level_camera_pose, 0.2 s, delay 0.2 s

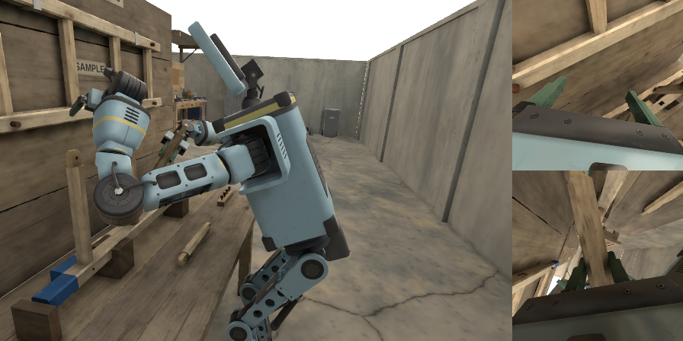R -363 295 1190, -17 43 -88, 84 53 10, 37. L -484 114 888, -73 46 51, 67 33 66, 110. Base. Camera 620, 2 27 96, 100 -6 0
R409574548483543412584553510037 L379529472427546551567533566110 B500500500

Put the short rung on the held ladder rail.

R406575550484539409599512487028
